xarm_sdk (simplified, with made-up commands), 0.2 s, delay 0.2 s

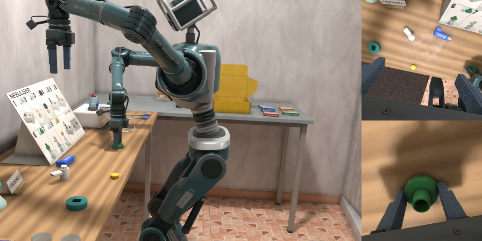R 320 35 16, 0 0 -100, 0 -100 0, 48. L 441 351 375, 0 0 -100, 0 -100 0, 110. Base. Camera 6 1524 522, 3 -97 -25, -100 -4 4
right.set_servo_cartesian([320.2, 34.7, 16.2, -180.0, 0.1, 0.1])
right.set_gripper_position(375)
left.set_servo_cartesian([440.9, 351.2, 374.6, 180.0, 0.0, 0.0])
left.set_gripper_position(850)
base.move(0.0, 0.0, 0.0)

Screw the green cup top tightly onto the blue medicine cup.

right.set_servo_cartesian([330.8, 18.2, 89.3, -180.0, 0.1, 0.1])
right.set_gripper_position(298)
base.move(0.0, 0.2, 0.0)
